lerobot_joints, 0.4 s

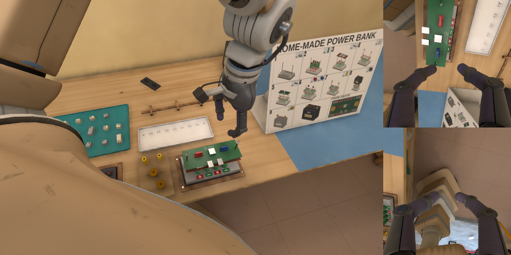R joints 146 38 -123 130 -67 33 -63, 302 -269 221, 0 0 -100, -50 -86 0, 25, tips 0 -21 146, 0 21 147. L joints 126 11 -104 112 -71 28 71, 325 106 193, 0 0 -100, 51 86 0, 34, tips 0 25 146, 0 -25 147. Torso joints 465. Base. Head 35 56. Camera 82 39 523, 46 32 -83, 57 -82 0
{"right_j1.pos": 145.7, "right_j2.pos": 38.5, "right_j3.pos": -122.7, "right_j4.pos": 130.1, "right_j5.pos": -66.9, "right_j6.pos": 33.2, "right_j7.pos": -63.3, "right_grip.pos": 20, "right_thumb_x.pos": 0.0, "right_thumb_y.pos": -20.9, "right_thumb_z.pos": 145.9, "right_index_x.pos": 0.0, "right_index_y.pos": 21.0, "right_index_z.pos": 147.0, "left_j1.pos": 125.8, "left_j2.pos": 10.7, "left_j3.pos": -103.9, "left_j4.pos": 111.5, "left_j5.pos": -70.7, "left_j6.pos": 28.4, "left_j7.pos": 70.6, "left_grip.pos": 27, "left_thumb_x.pos": 0.0, "left_thumb_y.pos": 25.4, "left_thumb_z.pos": 146.4, "left_index_x.pos": 0.0, "left_index_y.pos": -25.4, "left_index_z.pos": 146.9, "t1.pos": 465.3, "forward.pos": 0.0, "left.pos": 0.0, "turn_left.pos": 0.0, "pan.pos": 34.9, "tilt.pos": 55.6}

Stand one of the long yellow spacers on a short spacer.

{"right_j1.pos": 146.0, "right_j2.pos": 38.6, "right_j3.pos": -122.4, "right_j4.pos": 130.7, "right_j5.pos": -66.9, "right_j6.pos": 33.3, "right_j7.pos": -62.7, "right_grip.pos": 20, "right_thumb_x.pos": 0.0, "right_thumb_y.pos": -20.7, "right_thumb_z.pos": 145.9, "right_index_x.pos": 0.0, "right_index_y.pos": 21.1, "right_index_z.pos": 147.0, "left_j1.pos": 125.9, "left_j2.pos": 11.0, "left_j3.pos": -103.7, "left_j4.pos": 112.3, "left_j5.pos": -70.7, "left_j6.pos": 28.2, "left_j7.pos": 71.1, "left_grip.pos": 27, "left_thumb_x.pos": 0.0, "left_thumb_y.pos": 25.4, "left_thumb_z.pos": 146.5, "left_index_x.pos": 0.0, "left_index_y.pos": -25.3, "left_index_z.pos": 146.9, "t1.pos": 465.4, "forward.pos": 26.4, "left.pos": -30.2, "turn_left.pos": 8.6, "pan.pos": 34.9, "tilt.pos": 55.6}
